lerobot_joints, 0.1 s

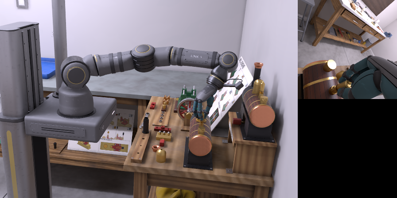R joints -24 76 -72 38 37 113 124, 542 -32 166, 0 0 -100, -78 -62 0, 5, tips 11 30 104, 20 47 105, 4 47 105. Torso joints 583. Base. Camera 505 -1173 636, -13 93 -34, 99 15 4
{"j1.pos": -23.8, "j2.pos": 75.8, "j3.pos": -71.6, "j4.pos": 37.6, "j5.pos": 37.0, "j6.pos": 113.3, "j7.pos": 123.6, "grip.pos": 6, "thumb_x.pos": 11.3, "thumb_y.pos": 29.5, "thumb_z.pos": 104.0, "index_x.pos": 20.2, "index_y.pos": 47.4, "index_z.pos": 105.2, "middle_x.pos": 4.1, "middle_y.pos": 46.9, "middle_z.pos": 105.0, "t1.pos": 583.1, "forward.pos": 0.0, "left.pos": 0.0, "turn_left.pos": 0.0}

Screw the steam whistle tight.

{"j1.pos": -28.1, "j2.pos": 74.7, "j3.pos": -72.8, "j4.pos": 43.9, "j5.pos": 34.8, "j6.pos": 108.5, "j7.pos": 117.2, "grip.pos": 0, "thumb_x.pos": 12.3, "thumb_y.pos": 31.5, "thumb_z.pos": 103.5, "index_x.pos": 19.7, "index_y.pos": 46.4, "index_z.pos": 104.7, "middle_x.pos": 4.1, "middle_y.pos": 46.4, "middle_z.pos": 104.5, "t1.pos": 583.4, "forward.pos": 0.0, "left.pos": 0.0, "turn_left.pos": 0.0}
